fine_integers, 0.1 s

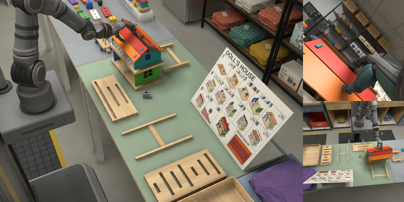R 531 160 229, 57 3 -82, 82 5 57, 48, tips 12 8 104, 20 69 105, 5 70 105. Base. Camera 34 -1074 1103, 32 64 -70, 90 -45 0
53093,15961,22901,18200,19363,6088,4839,1232,814,10429,1961,6861,10522,513,6965,10513,0,0,0

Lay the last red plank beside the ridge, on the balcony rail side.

53123,16001,23083,18208,19365,6084,5056,1224,857,10428,2053,7276,10521,472,7114,10519,-5,-4,-1
